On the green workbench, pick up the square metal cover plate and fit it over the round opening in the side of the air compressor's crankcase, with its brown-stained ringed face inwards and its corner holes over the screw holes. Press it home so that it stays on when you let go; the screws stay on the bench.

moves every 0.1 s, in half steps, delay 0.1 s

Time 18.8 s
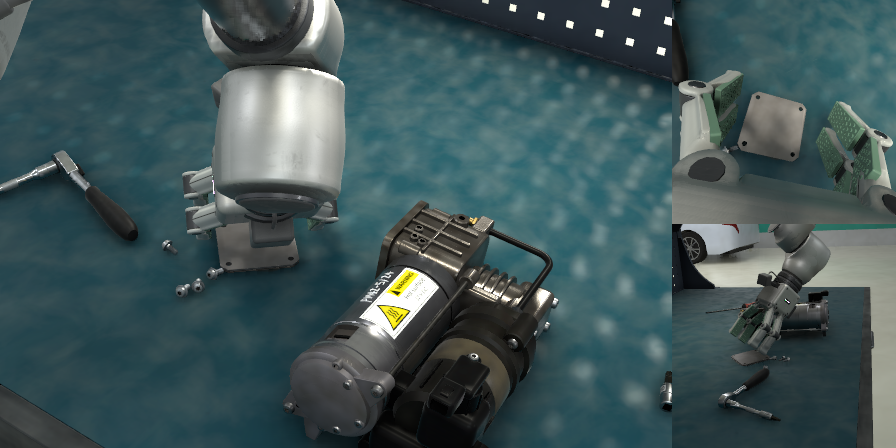C537 R487630432488571570599500517086

hold
hold
R497498497
R494498498
hold
hold
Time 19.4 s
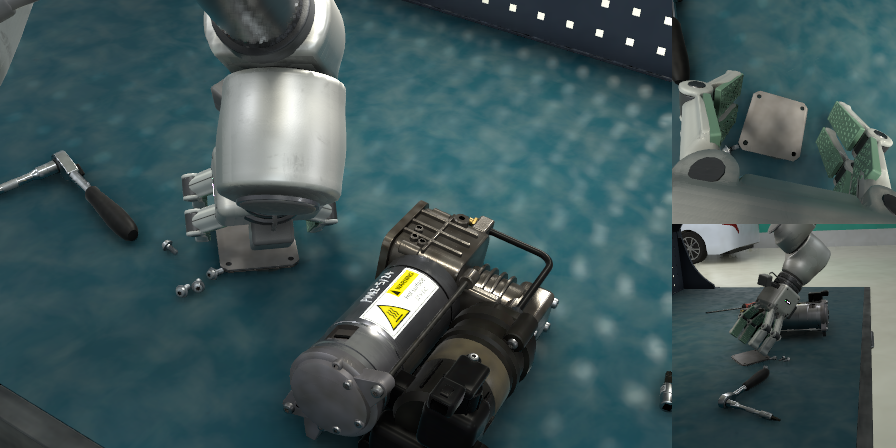C537 R486631432488571570598500517086

hold
R499504504500502500500
R497514509
R496518511
R497512508
R497506501
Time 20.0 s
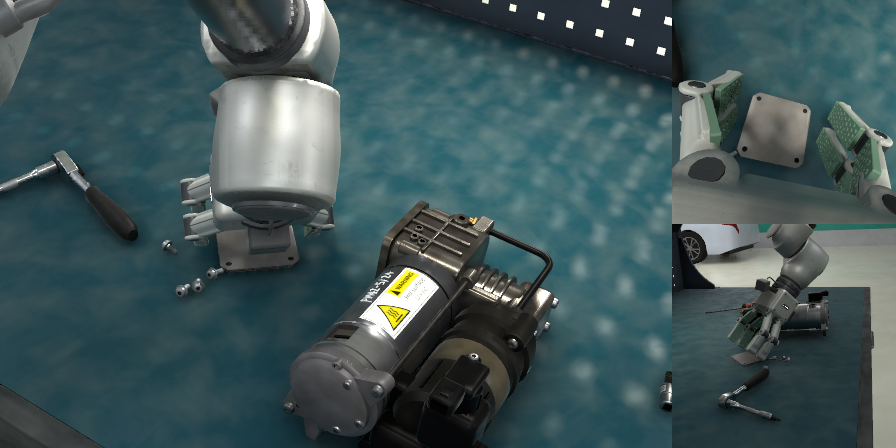C537 R486634433488571569599500517086

R499500497
hold
R501494498500500500475
R498496499
hold
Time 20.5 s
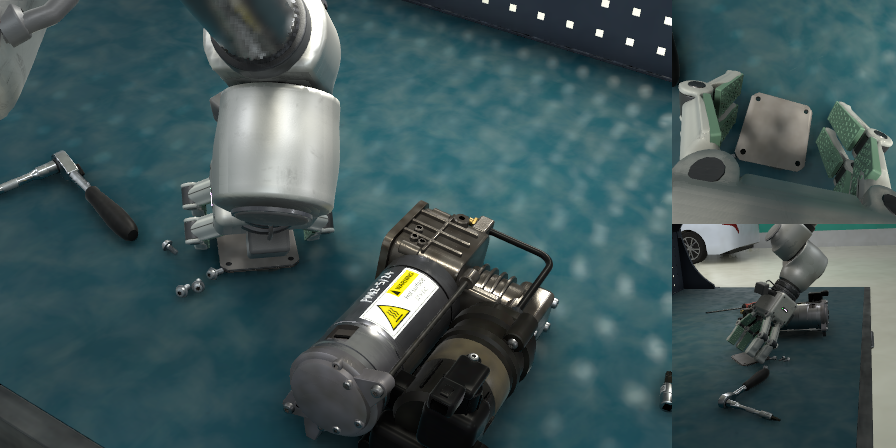C537 R486635434488571570599500516086

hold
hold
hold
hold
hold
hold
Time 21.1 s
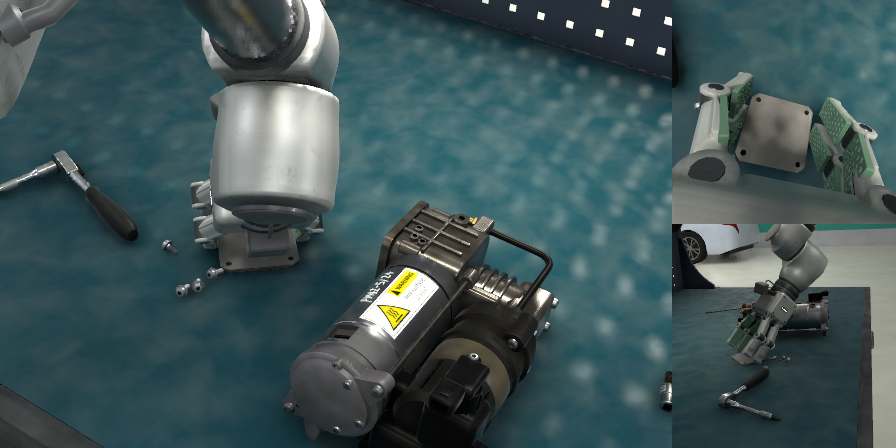C537 R486635434488571569599500516069

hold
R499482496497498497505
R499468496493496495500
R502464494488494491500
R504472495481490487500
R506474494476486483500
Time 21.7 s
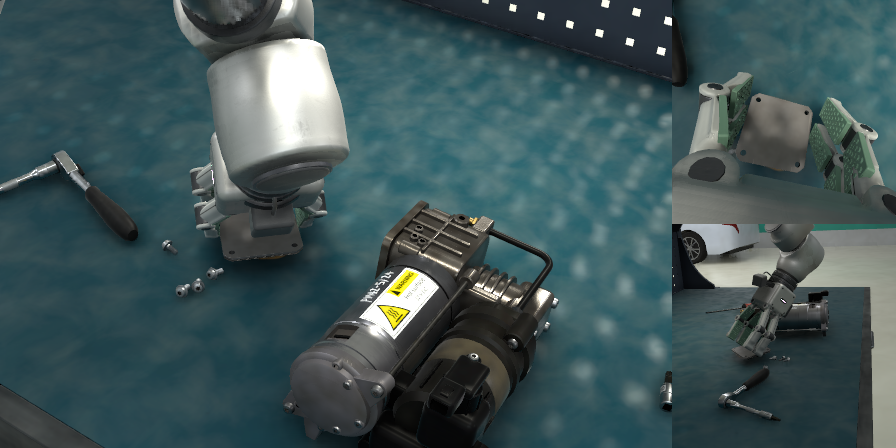C537 R486630433488575565598498520070

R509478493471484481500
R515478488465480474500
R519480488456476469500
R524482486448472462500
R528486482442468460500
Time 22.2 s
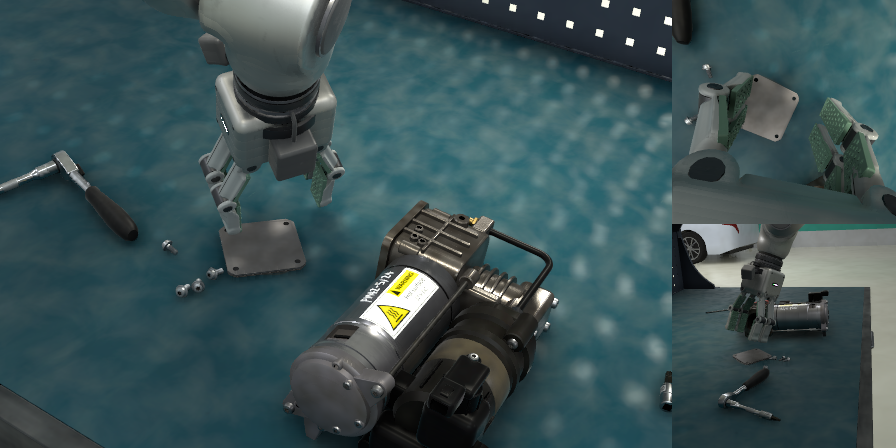C537 R490625431495593536591489540070

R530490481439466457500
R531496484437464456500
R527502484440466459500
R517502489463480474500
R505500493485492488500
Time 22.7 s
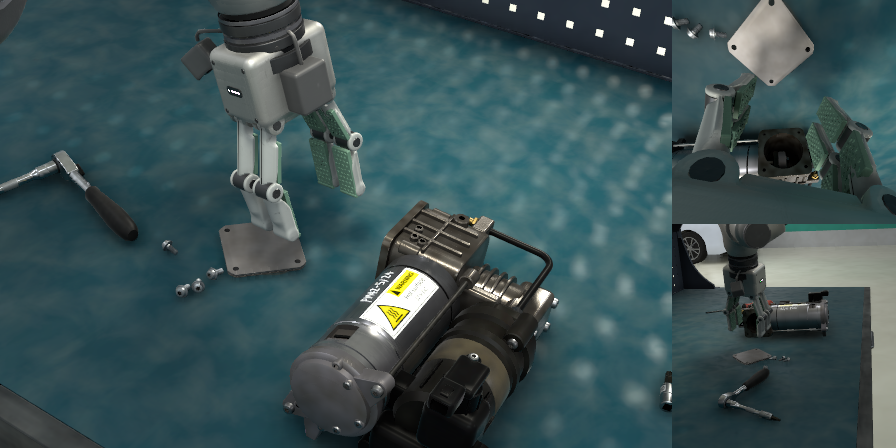C537 R497625427525596489570490571064

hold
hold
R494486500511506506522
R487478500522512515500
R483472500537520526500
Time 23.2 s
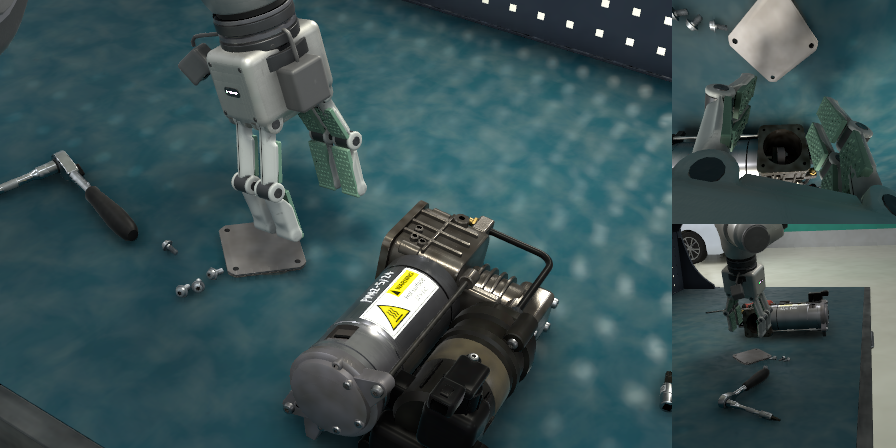C537 R497624427525597491570489570064

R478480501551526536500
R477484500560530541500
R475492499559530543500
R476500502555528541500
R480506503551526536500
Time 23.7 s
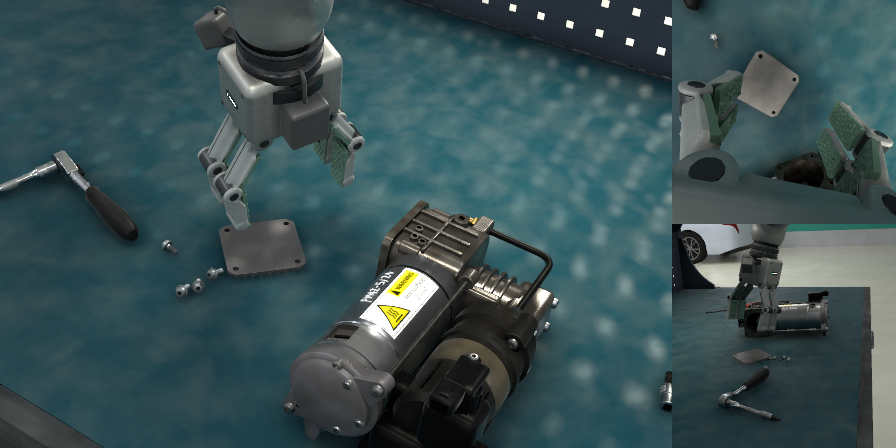C537 R492621428497594533588488545086

R482510502542524530500
R487512502535520526500
R487516502530514522500
R489518502525512518500
R492524504519508513500
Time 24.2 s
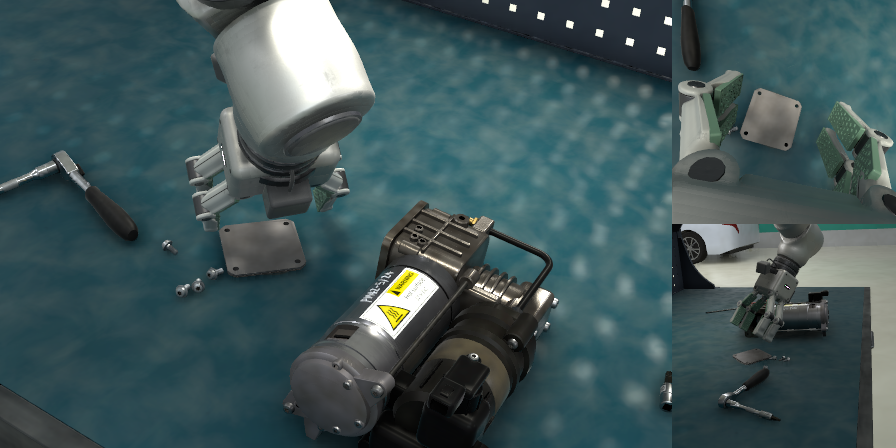C537 R488625429486576563597496525086

R494526506512504509500
R497518503
hold
hold
hold
